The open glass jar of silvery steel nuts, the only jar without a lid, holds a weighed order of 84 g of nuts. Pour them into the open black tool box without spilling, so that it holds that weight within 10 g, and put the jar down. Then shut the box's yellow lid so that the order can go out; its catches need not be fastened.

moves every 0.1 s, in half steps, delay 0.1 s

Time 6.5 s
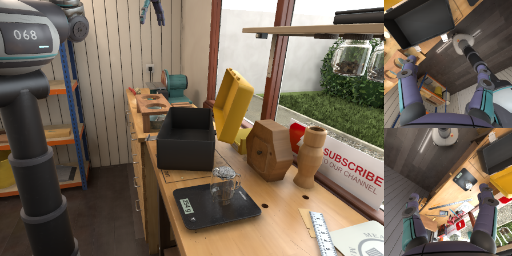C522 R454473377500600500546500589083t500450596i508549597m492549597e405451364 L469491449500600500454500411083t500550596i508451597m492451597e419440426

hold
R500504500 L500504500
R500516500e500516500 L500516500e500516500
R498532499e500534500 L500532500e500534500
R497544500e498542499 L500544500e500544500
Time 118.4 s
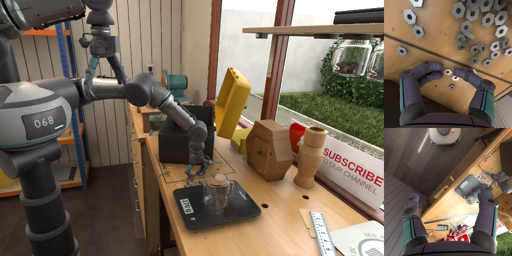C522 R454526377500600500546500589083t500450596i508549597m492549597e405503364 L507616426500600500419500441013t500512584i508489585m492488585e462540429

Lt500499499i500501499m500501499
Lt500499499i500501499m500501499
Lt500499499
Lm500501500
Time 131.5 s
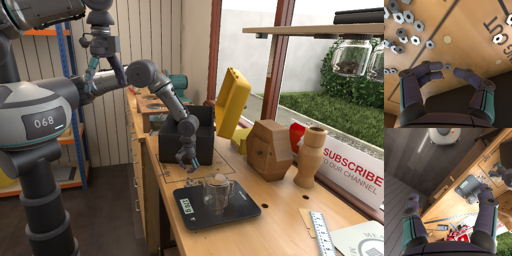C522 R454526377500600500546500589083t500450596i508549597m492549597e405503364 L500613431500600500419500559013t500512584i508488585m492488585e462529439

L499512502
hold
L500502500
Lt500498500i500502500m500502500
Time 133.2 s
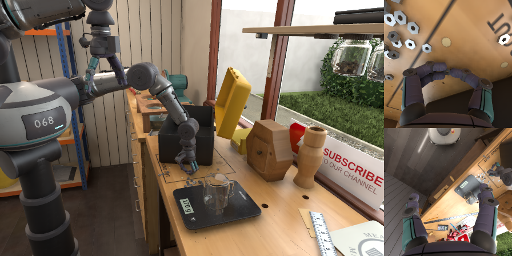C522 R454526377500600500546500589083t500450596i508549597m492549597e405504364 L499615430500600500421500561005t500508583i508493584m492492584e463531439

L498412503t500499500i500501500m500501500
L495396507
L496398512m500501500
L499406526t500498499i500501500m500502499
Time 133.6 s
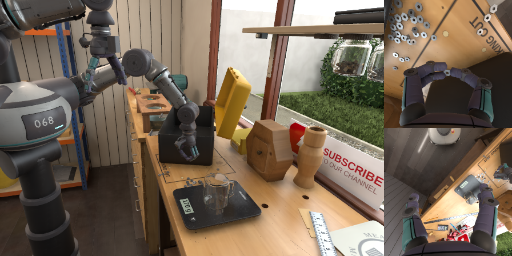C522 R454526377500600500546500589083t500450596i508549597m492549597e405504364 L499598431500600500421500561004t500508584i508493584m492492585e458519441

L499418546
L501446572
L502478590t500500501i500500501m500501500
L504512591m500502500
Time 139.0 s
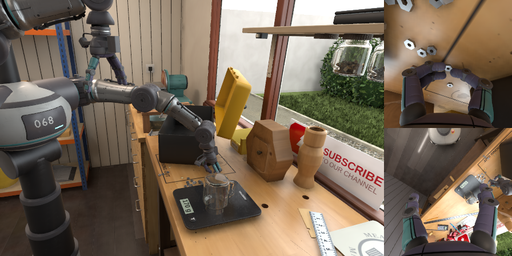C522 R454526377500600500546500589083t500450596i508549597m492549597e405504364 L522615430520598504435510575005t500508583i508492584m492493584e465548437

hold
hold
L500498500
L500494500
L500490500t500499500i500502500
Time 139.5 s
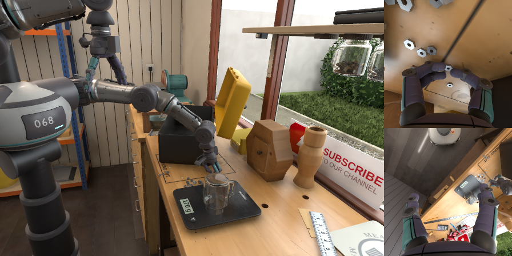C522 R454526377500600500546500589083t500450596i508549597m492549597e405504364 L522615430520598505435510575005t500508583i508492584m492493584e465548437

L497482500
L480450503499500504500t500500501i500501501
L465414504499500509500t500499500i500501500m500501500
L457398506497500510500t500498499i500502499
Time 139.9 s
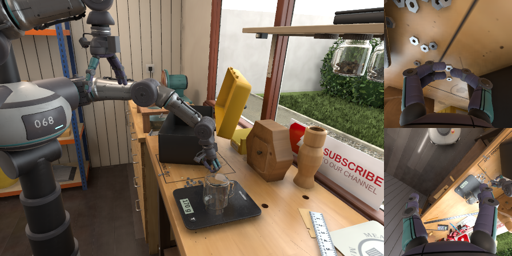C522 R454526377500600500546500589083t500450596i508549597m492549597e405504364 L520610430518598504435509575005t500509584i508492585m492493584e464541438

L454398509497500510500t500499500i500501499m500500501
L454406524496500512500t500498499i500503499m500501500
L453420542496498512500t500499500i500502499m500499500
L456446569498498513500
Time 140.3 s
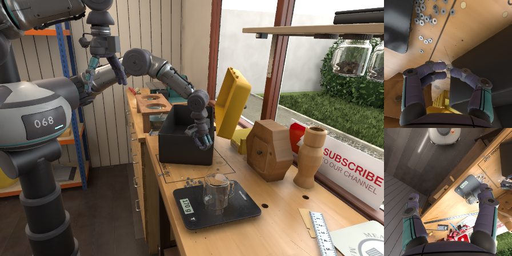C522 R454526377500600500546500589083t500450596i508549597m492549597e405504364 L511588433511599502434505575004t500508584i508492585m492494585e458519443

L461476590499500512500
L467508594499500509500t500498500i500502499
L474530585497500508500
L485542553i500503499
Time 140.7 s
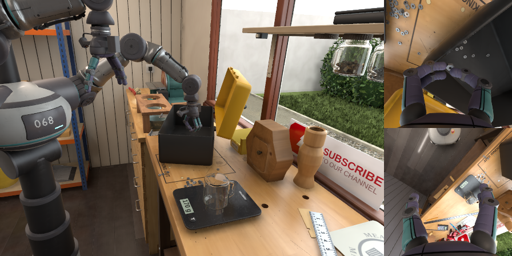C522 R454526377500600500546500589083t500450596i508549597m492549597e405503364 L503581448503600501434501575004t500508584i508492585m492493585e453511455

L493542520500500503500t500498499m500501500
L498526503
hold
hold
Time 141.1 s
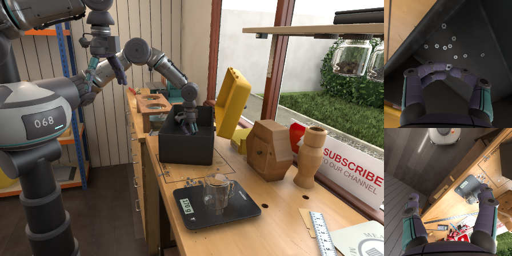C522 R454526377500600500546500589083t500450596i508549597m492549597e405504364 L500590458500600500434500575003t500508585i508493585m492494585e455515460

Lt500497498i500503498
hold
Li500504498
hold
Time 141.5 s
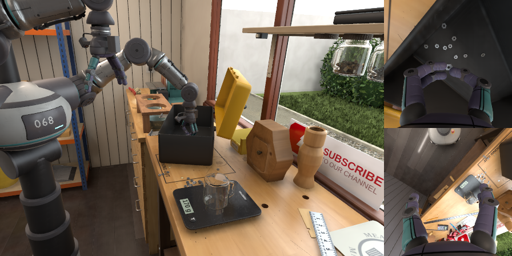C522 R454526377500600500546500589083t500450596i508549597m492549597e405503364 L500590458500600500434500575003t500507585i508493585m492494585e455515460

hold
hold
hold
hold
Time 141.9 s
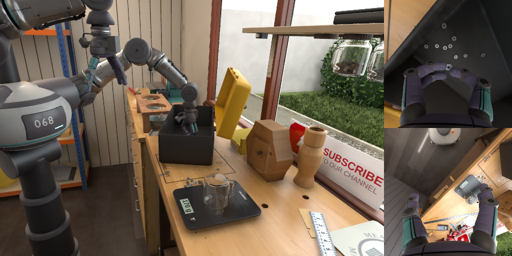C522 R454526377500600500546500589083t500450596i508549597m492549597e405504364 L500590458500600500434500575003t500507584i508493585m492494585e455515460

Lt500497498i500505498
Lt500501498i500501498m500496500
L500496500t500504498i500498498m500494500
L500486500500494500500t500505498i500497497
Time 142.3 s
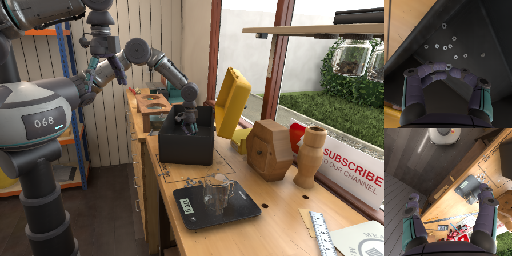C522 R454526377500600500546500589083t500450596i508549597m492549597e405504364 L500590458500600500434500575003t500508584i508493585m492493585e455515460

L498468499500484500500t500504499i500497498
L498456482500462500500t500502501i500497501
L499454457500434500500
L499466436500416500500
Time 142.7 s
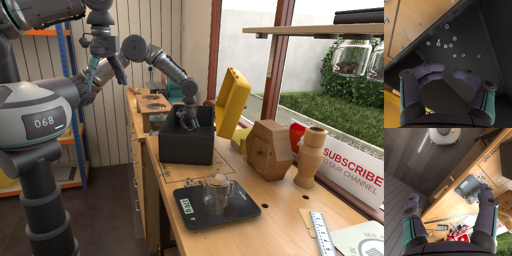C522 R454526377500600500546500589083t500450596i508549597m492549597e405504364 L500584456500600500423500564012t500512583i508490583m492488585e453511458

L501484422500410500500t500500501i500499501
L500496417500410500500
L500500417500410500500
L499508418500408500500
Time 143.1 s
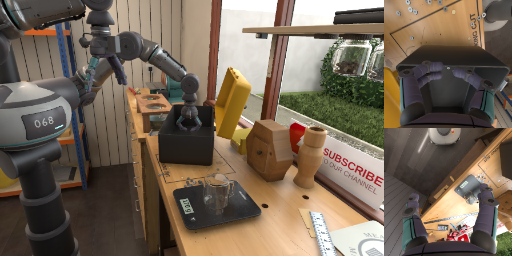C522 R454526377500600500546500589083t500450596i508549597m492549597e405504364 L500580443500600500401500513013t500513584i508489584m492488585e452509443

L498524423500410500500
L500550438500424500500
L501580464500448500500
L500598486500470500500
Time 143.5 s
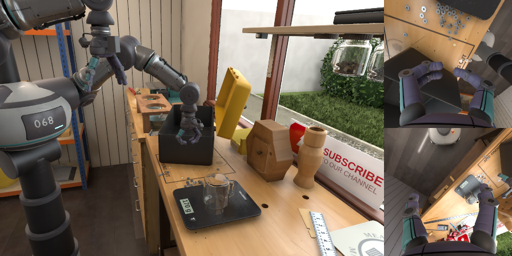C522 R454526377500600500546500589083t500450596i508549597m492549597e405503364 L500586424500600500417500444013t500513584i508488585m492488585e452514428

L500604497500482500500
L500590500498488499500
L499566502498492499500
L499540502
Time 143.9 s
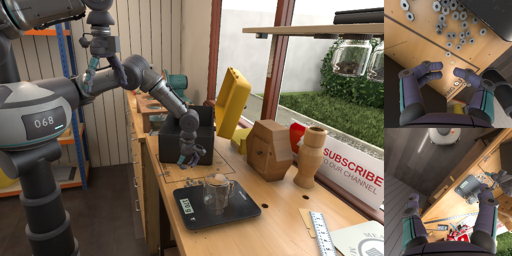C522 R454526377500600500546500589083t500450596i508549597m492549597e405504364 L500607422500600500428500430013t500513584i508488585m492488585e458528425

hold
L500502500
hold
hold
L498508499
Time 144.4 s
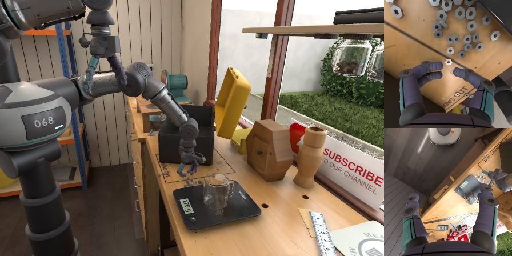C522 R454526377500600500546500589083t500450596i508549597m492549597e405503364 L500612422500600499429500429013t500513584i508488585m492488585e459531425

L498518499500502500500
L498518499
L500512500
L500506500
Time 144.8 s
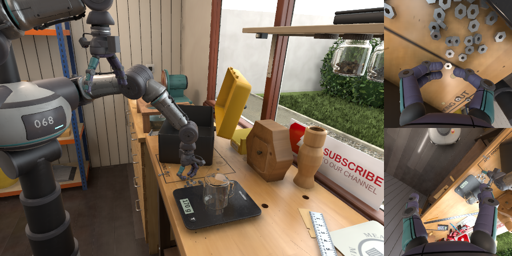C522 R454526377500600500546500589083t500450596i508549597m492549597e405504364 L500615422500600500429500430013t500513584i508488585m492488585e459533425

hold
Lt500498500i500502500m500502500
Lt500495500i500505500m500505500
hold
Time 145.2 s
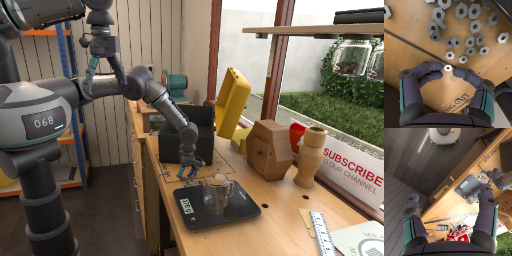C522 R454526377500600500546500589083t500450596i508549597m492549597e405503364 L500616422500600499429500430012t500512584i508489585m492489584e460534425

Lt500500499i500501500m500501500
Lt500499499i500501499m500501499
hold
Li500501500
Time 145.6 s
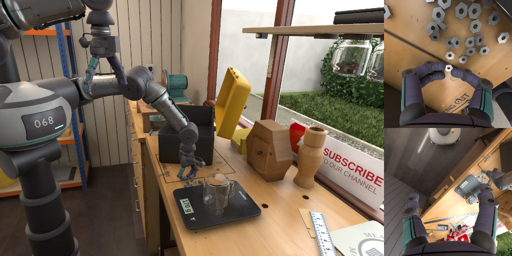C522 R454526377500600500546500589083t500450596i508549597m492549597e405504364 L500616422500600499429500430006t500509583i508492584m492492584e460534425

hold
hold
L499496502
L499494502
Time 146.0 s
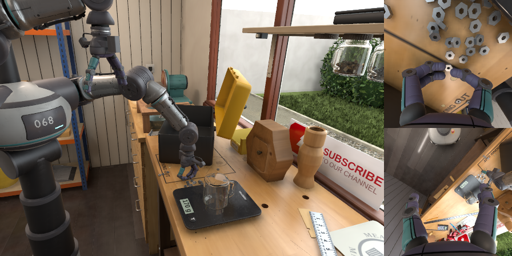C522 R454526377500600500546500589083t500450596i508549597m492549597e405504364 L500616422500600499429500430005t500509583i508492584m492492584e460534425

L500492500
L499482502
L498448513t500499501i500502500m500501501
L499414526t500499500i500501500m500500501
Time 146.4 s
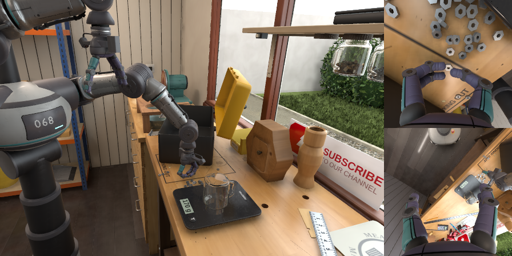C522 R454526377500600500546500589083t500450596i508549597m492549597e405504364 L500613422500600499429500430005t500508583i508492584m492492584e459532425

L498398533
L497398535t500499500i500501500m500501501
L496406547t500499499i500502499m500501499
L498420562t500498499m500501499
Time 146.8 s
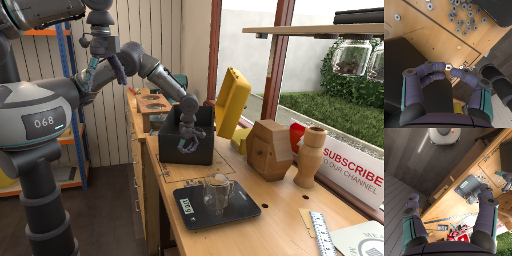C522 R454526377500600500546500589083t500450596i508549597m492549597e405503364 L499593429500600499429500430005t500508584i508492585m492492585e454517429

L501446582m500501499
L502476597
L503508596
L503532583
